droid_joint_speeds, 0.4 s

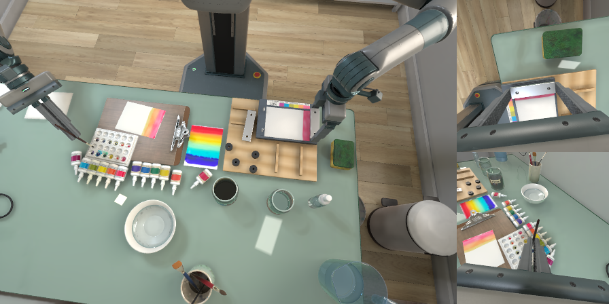R joints 99 72 -99 108 -79 46 -13, 653 -340 141, 48 48 -73, 71 -70 0, 5. L joints 97 69 -99 121 -89 87 -38, 490 385 57, 0 0 -100, 100 0 0, 112. Torso joints 554. Base. Camera 863 145 770, -31 -5 -95, -12 99 -1

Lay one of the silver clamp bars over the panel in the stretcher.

[0.00, 0.00, 0.00, 0.00, 0.00, 0.00, 0.00, 1.00, -0.05, 0.00, -0.01, 0.00, -0.04, -0.04, 0.01, 0.17, 0.000, 0.000, 0.000, 0.000]
